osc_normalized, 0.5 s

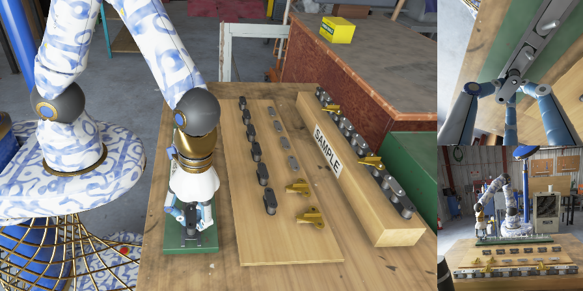R 376 -239 44, -2 -3 -100, 100 3 -2, 7, tips 0 -15 145, 7 6 143, -8 7 143. Base. Camera 381 -628 533, 7 79 -60, 100 -5 5

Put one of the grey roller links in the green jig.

[-0.001, 0.002, -0.037, 0.000, 0.000, 0.000, 0.92, 0.000, -0.026, 0.007, 0.025, 0.019, 0.010, -0.020, 0.016, 0.008, 0.000, 0.000, 0.000]
